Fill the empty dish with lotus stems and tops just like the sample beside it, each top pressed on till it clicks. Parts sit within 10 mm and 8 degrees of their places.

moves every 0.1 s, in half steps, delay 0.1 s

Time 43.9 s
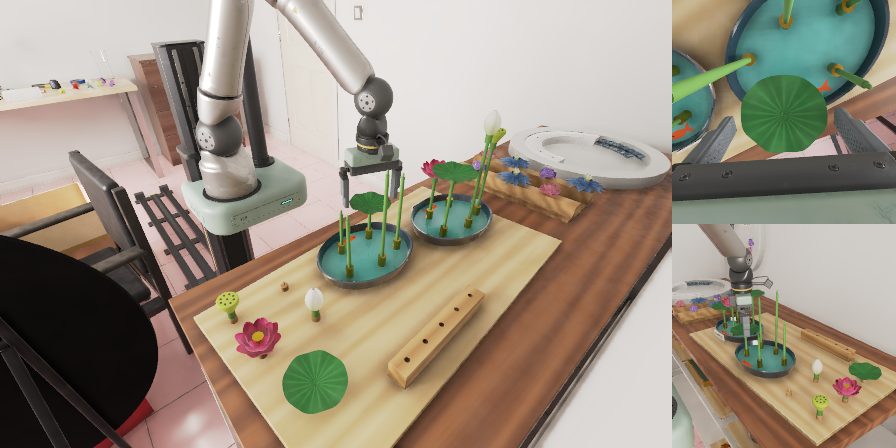C534 R514597420500600500405500469110e452481449

hold
hold
R500500500500500500460
R500502500500500500460
R500500500500500500460
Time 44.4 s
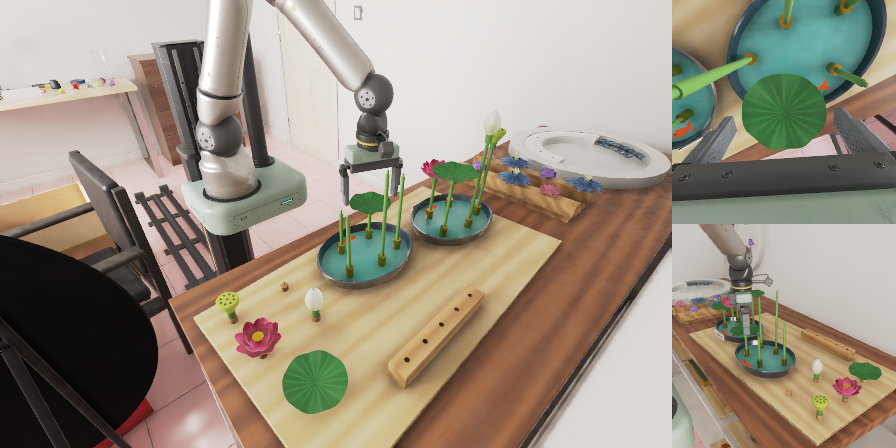C534 R514597420500600500405500469087e451480449

R500500500500500500460
R500500500500500500460
R500500500500500500466
hold
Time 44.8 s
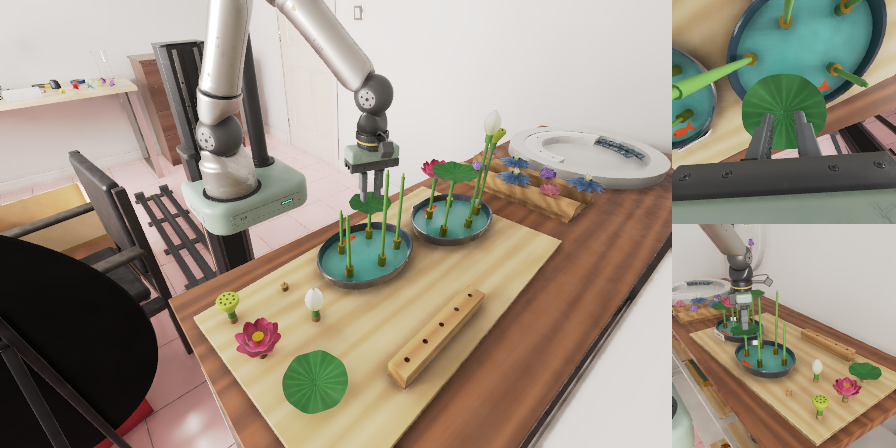C534 R514597420500600500405500469009e451480449

hold
R500508500
R500522500
R500530500
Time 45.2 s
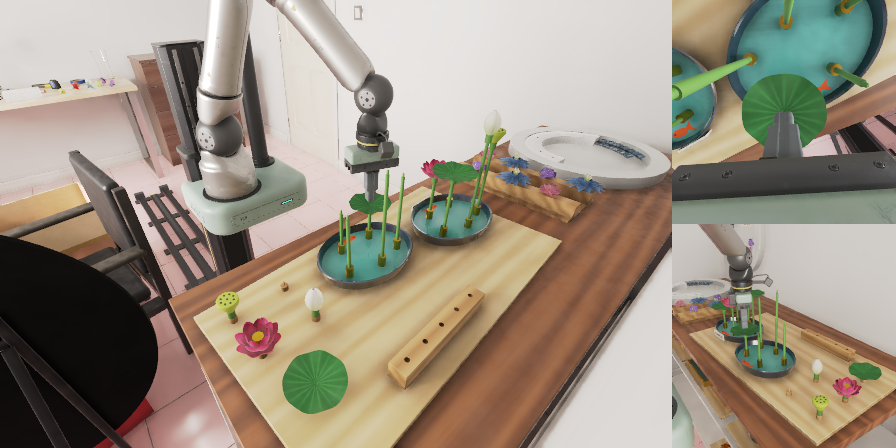C534 R514597420500600500405500469000e451481449

R500526500
R498524500
R498530500
R498534502
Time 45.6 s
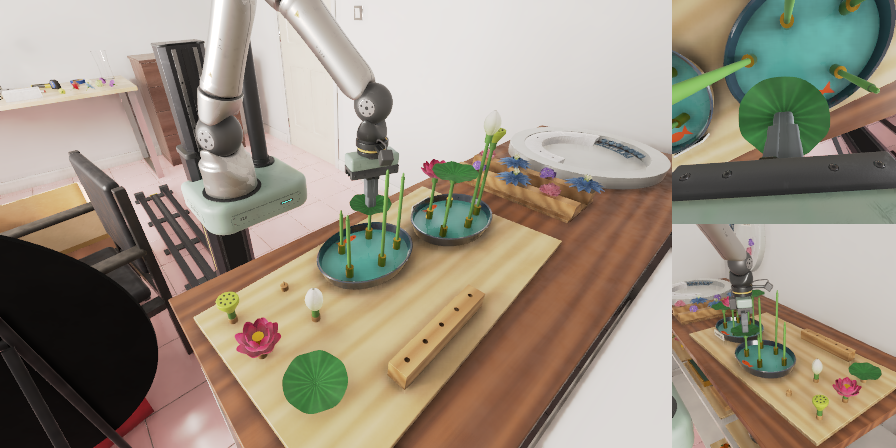C534 R515601420501600500405501469000e453481448

hold
R496534502
hold
hold
R496516502
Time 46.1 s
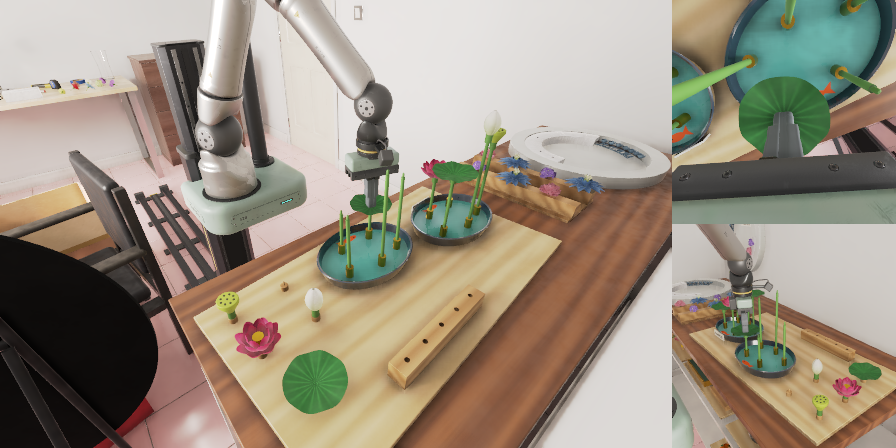C534 R515601420501600500405501469000e453481448

R496498502
R498480502
R500468500
R500476500
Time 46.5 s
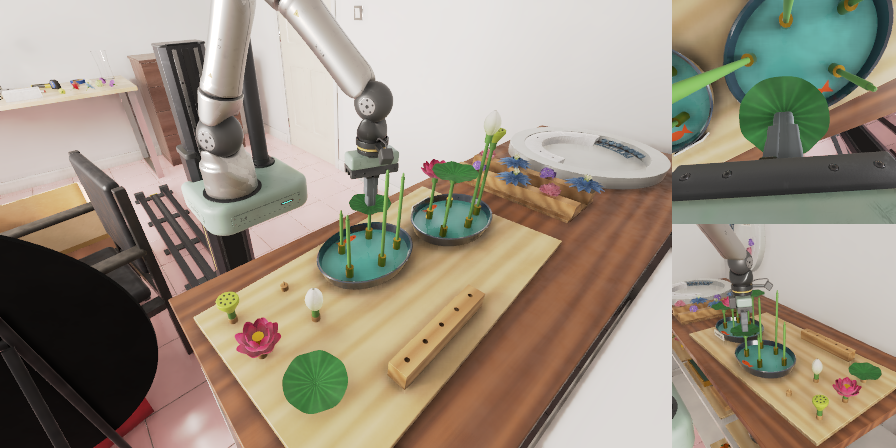C534 R514599420500600500405500469000e452481449

hold
hold
R485478487500500500540
R468458472500500500540
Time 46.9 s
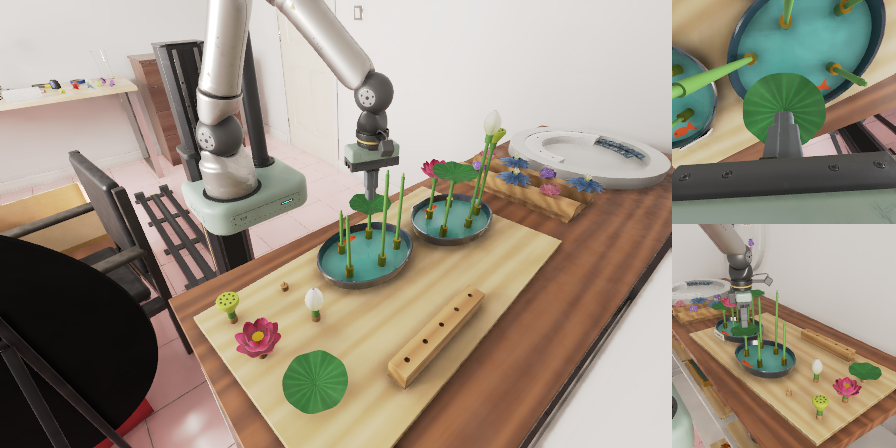C534 R514596420500600500405500469000e450480450

R445466452500500500540
R428488435500500500540
R419498426500500500540
R419500424500500500515
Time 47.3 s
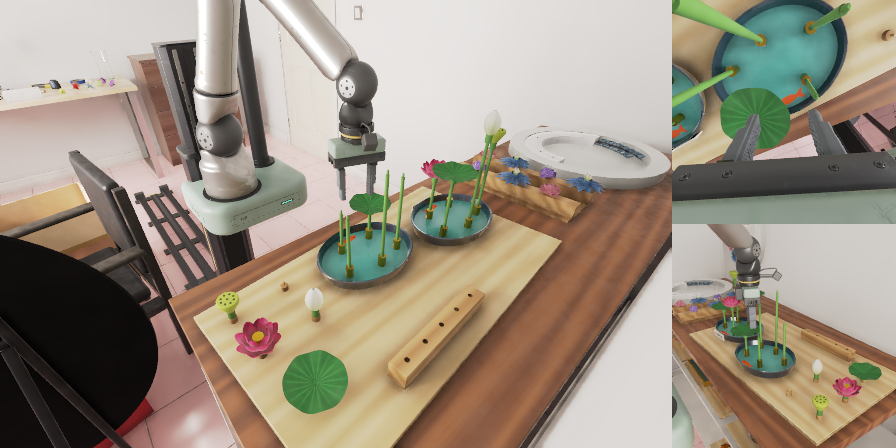C534 R503590410500600500405500469069e442478450

R423504420
R428502419
R432502415
R436502411
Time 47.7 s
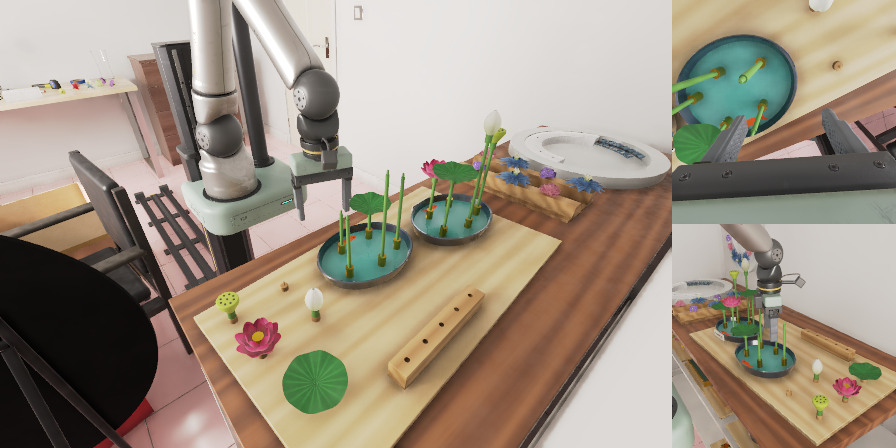C534 R487590393501600501405501469084e438477446

R440502408
R444502406
R451502402e523518452
R457504401e526524446
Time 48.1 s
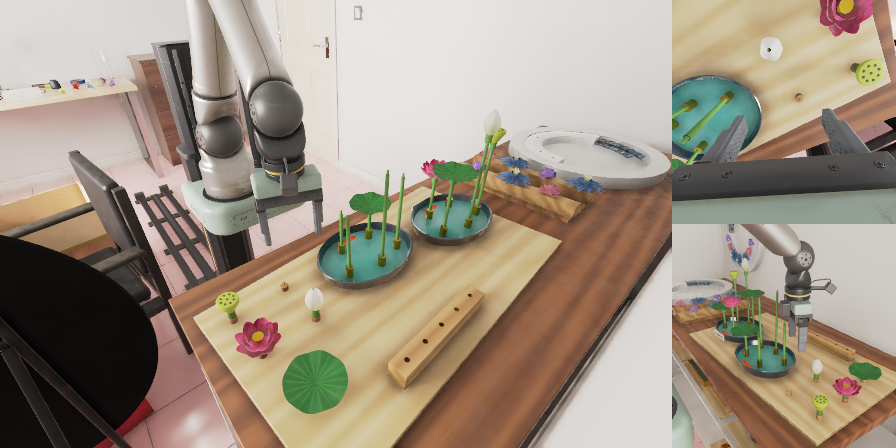C534 R474590372501600501405501469084e439479438

R461512401e521530435
R463524401
R468546412
R475566430
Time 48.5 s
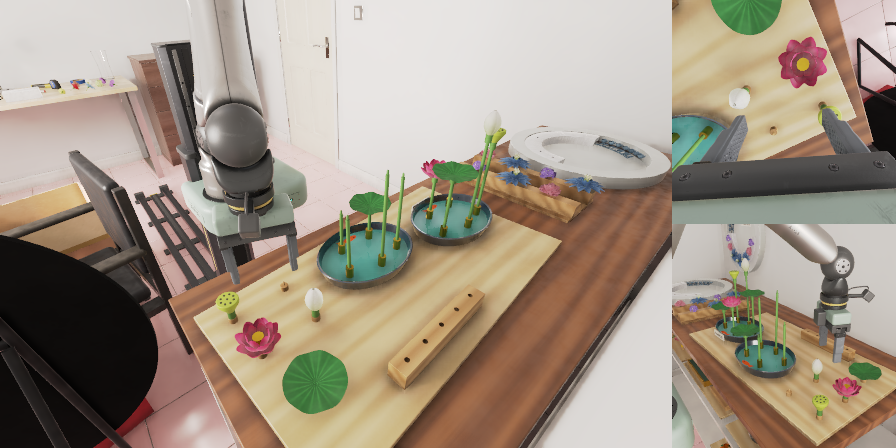C534 R465593350501600501405501469084e444486424

R485574457
R495568482
R500542496
hold
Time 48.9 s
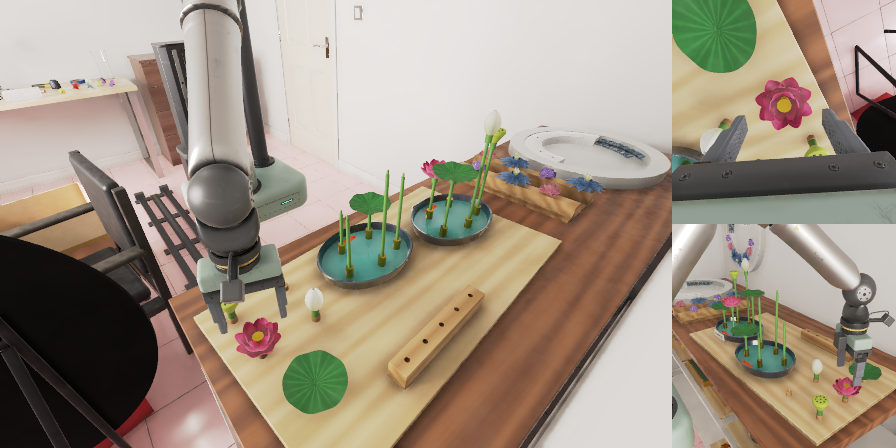C534 R461608340500600501405501469084e448495411

R500500500
hold
R500504500
R500522500
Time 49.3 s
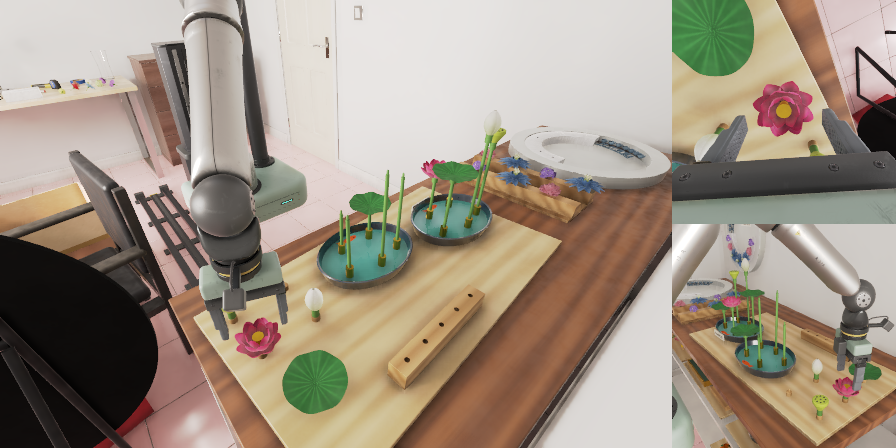C534 R461609339500600500405501469084e448495410

R500542500
R500548500
R500542502
R500524500
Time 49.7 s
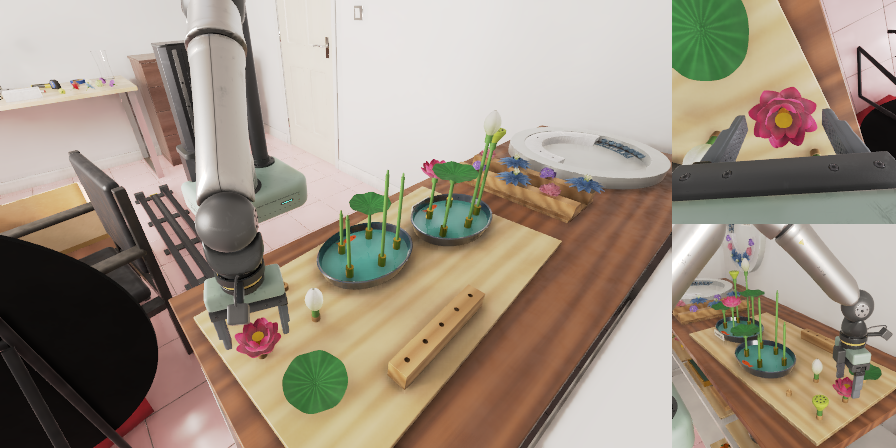C534 R461618340500600500405500469084e450499406

R500508500
hold
hold
R500500500500500502482
